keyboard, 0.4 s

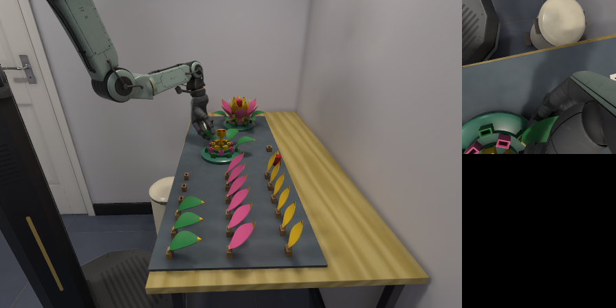R -85 440 1006, 57 63 -54, -37 77 52, 14, tips 19 39 149, 31 72 150, 8 72 150, -13 50 72. Base. Camera 509, 0 47 88, 100 0 0

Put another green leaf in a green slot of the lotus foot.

> a22 r15 w36 i6 e6 j1 z10 index 0 1 0 middle 0 2 1 ring 0 0 5
